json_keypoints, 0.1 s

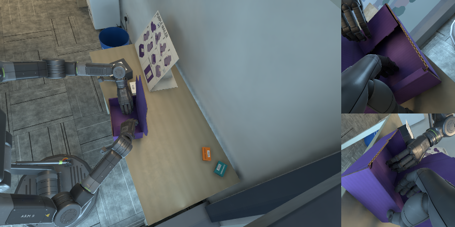R 550 31 845, 45 15 -88, 0 99 17, 40, tips 16 21 124, 21 74 125, 4 77 125, -12 79 122, -28 81 109. L 541 225 799, 6 5 -100, 3 100 5, 85, tips 15 4 124, 21 -96 125, 4 -95 125, -13 -97 122, -27 -96 107. Base. Camera 460 -434 1862, 27 44 -86, 94 -30 14
{"right": {"points": [496.3, 13.0, 951.4, 549.9, 1.5, 840.5, 549.7, 60.3, 850.4], "thumb": [16.1, 20.9, 123.9], "index": [20.8, 74.3, 124.8], "middle": [4.2, 76.8, 125.0], "ring": [-12.5, 78.6, 122.0], "little": [-27.7, 80.8, 109.0]}, "left": {"points": [533.6, 218.5, 918.5, 542.8, 276.9, 801.7, 539.5, 172.4, 796.1], "thumb": [14.8, 4.0, 124.3], "index": [20.7, -96.4, 124.6], "middle": [4.0, -95.0, 124.6], "ring": [-12.8, -97.1, 121.9], "little": [-27.2, -95.8, 106.7]}, "base": [0.0, 0.0, 0.000]}

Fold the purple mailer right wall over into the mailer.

{"right": {"points": [494.3, 30.2, 926.4, 549.0, 5.2, 818.6, 551.5, 62.4, 821.9], "thumb": [15.3, 24.7, 123.9], "index": [20.8, 72.7, 125.3], "middle": [4.2, 76.8, 125.4], "ring": [-12.5, 71.9, 122.0], "little": [-27.6, 73.6, 109.0]}, "left": {"points": [532.4, 215.7, 900.7, 540.7, 280.7, 787.2, 537.6, 176.0, 776.0], "thumb": [14.8, 3.3, 124.4], "index": [21.0, -96.4, 124.7], "middle": [3.5, -97.6, 125.3], "ring": [-12.7, -97.3, 121.8], "little": [-27.3, -96.6, 106.4]}, "base": [0.0, 0.1, 0.001]}
